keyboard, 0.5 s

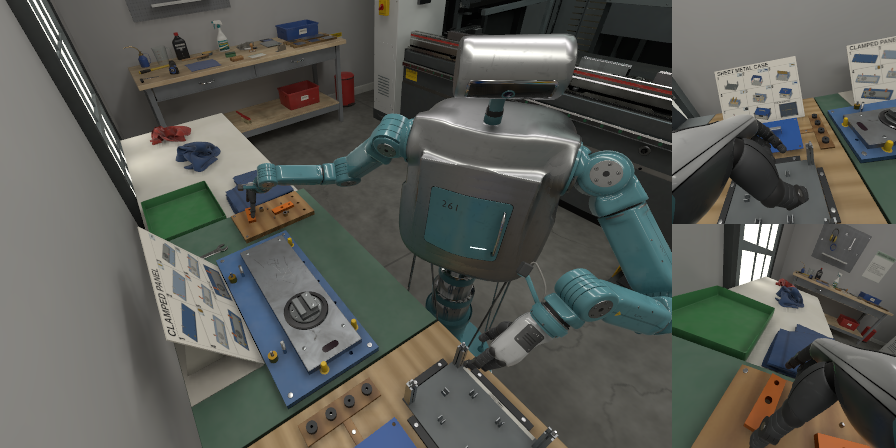R -387 784 1050, -32 94 -12, -36 0 93, 68, tips 15 -10 124, 15 102 125, 6 43 74. L 241 656 355, -37 87 33, 65 -1 76, 37, tips 15 -11 124, 15 -82 126, 6 -44 74. Base. Camera 828, -4 65 76, 100 7 0

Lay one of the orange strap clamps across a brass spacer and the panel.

R> a3 f28 s1 x9 thumb 0 7 1 index 0 -6 1
